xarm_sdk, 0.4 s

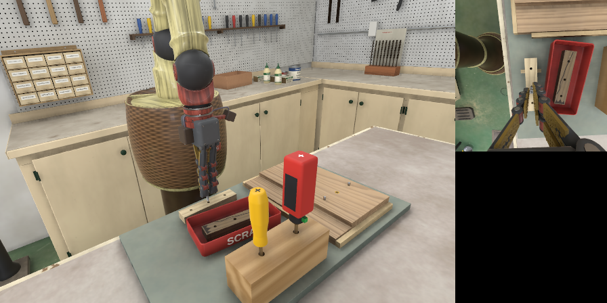R 415 -285 92, 1 -2 -100, 95 -30 1, 8. Base. Camera 821 -686 435, -58 71 -41, 79 61 -7
arm.set_servo_cartesian([415.4, -285.2, 91.9, 179.2, 1.1, 72.6])
arm.set_gripper_position(53)
base.move(0.0, 0.0, 0.0)

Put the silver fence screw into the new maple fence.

arm.set_servo_cartesian([415.7, -285.0, 82.3, 179.2, 1.2, 72.5])
arm.set_gripper_position(54)
base.move(0.0, -0.1, 0.0)
